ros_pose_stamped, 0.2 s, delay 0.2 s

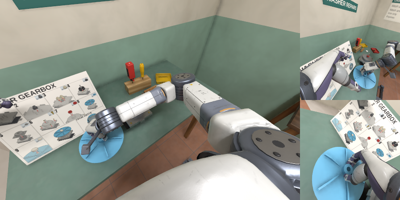R 433 64 78, 0 0 -100, 78 62 0, 30, tips 15 22 124, 23 67 125, 6 66 125, -10 41 58, -22 41 52. L 479 279 327, -32 -66 -68, -87 49 -7, 96, tips 15 12 123, 21 -104 125, 4 -106 125, -13 -107 122, -28 -104 102. Base. Head -28 48. Camera 120 -37 598, 59 -31 -74, -47 -88 0
right_pose: {position: {x: 0.4327, y: 0.0643, z: 0.0783}, orientation: {x: 0.433, y: 0.901, z: -0.002, w: 0.001}}
right_gripper: {position: 0.0296}
right_thumb: {thumb_x: 0.0151, thumb_y: 0.0221, thumb_z: 0.1244}
right_index: {index_x: 0.0235, index_y: 0.0672, index_z: 0.1255}
right_middle: {middle_x: 0.0058, middle_y: 0.0661, middle_z: 0.1254}
right_ring: {ring_x: -0.0096, ring_y: 0.0409, ring_z: 0.0575}
right_little: {little_x: -0.0215, little_y: 0.0407, little_z: 0.0521}
left_pose: {position: {x: 0.4789, y: 0.2788, z: 0.3275}, orientation: {x: 0.449, y: -0.798, z: 0.230, w: 0.331}}
left_gripper: {position: 0.0960}
left_thumb: {thumb_x: 0.0151, thumb_y: 0.0122, thumb_z: 0.1230}
left_index: {index_x: 0.0209, index_y: -0.1044, index_z: 0.1247}
left_middle: {middle_x: 0.0040, middle_y: -0.1062, middle_z: 0.1253}
left_ring: {ring_x: -0.0126, ring_y: -0.1069, ring_z: 0.1216}
left_little: {little_x: -0.0282, little_y: -0.1044, little_z: 0.1022}
base: {forward: 0.0000, left: 0.0000, turn_left: 0.000}
head: {pan: -0.489, tilt: 0.840}

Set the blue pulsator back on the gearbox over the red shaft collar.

right_pose: {position: {x: 0.4529, y: 0.0141, z: 0.1600}, orientation: {x: 0.485, y: 0.875, z: -0.001, w: 0.002}}
right_gripper: {position: 0.0141}
right_thumb: {thumb_x: 0.0161, thumb_y: 0.0421, thumb_z: 0.1194}
right_index: {index_x: 0.0225, index_y: 0.0572, index_z: 0.1225}
right_middle: {middle_x: 0.0058, middle_y: 0.0561, middle_z: 0.1214}
right_ring: {ring_x: -0.0105, ring_y: 0.0435, ring_z: 0.0554}
right_little: {little_x: -0.0213, little_y: 0.0409, little_z: 0.0513}
left_pose: {position: {x: 0.4788, y: 0.2787, z: 0.3277}, orientation: {x: 0.449, y: -0.798, z: 0.230, w: 0.331}}
left_thumb: {thumb_x: 0.0152, thumb_y: 0.0122, thumb_z: 0.1233}
left_index: {index_x: 0.0210, index_y: -0.1058, index_z: 0.1242}
base: {forward: 0.0000, left: 0.0001, turn_left: 0.000}
head: {pan: -0.487, tilt: 0.840}
